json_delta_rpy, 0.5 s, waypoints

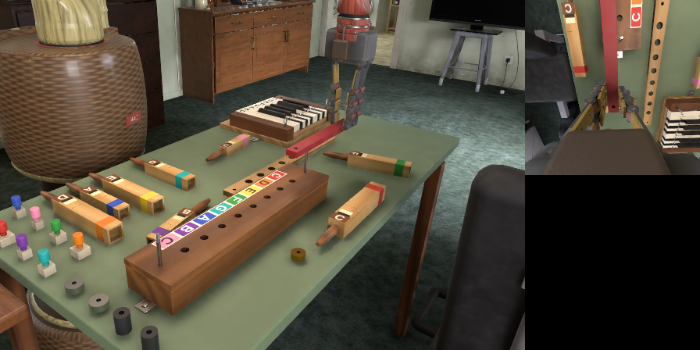R 764 -27 158, 1 0 -100, -96 27 -1, 23. Base. Camera 925 -950 468, -31 84 -44, 93 36 3

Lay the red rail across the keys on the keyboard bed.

{"arm": {"position": {"x": -64.5, "y": 174.6, "z": -0.6}, "rotation": {"roll": 1.5, "pitch": 0.9, "yaw": 0.0}, "grip": 0.10}, "base": {"forward": -0.1, "left": -0.2, "turn_left": 0.0}}
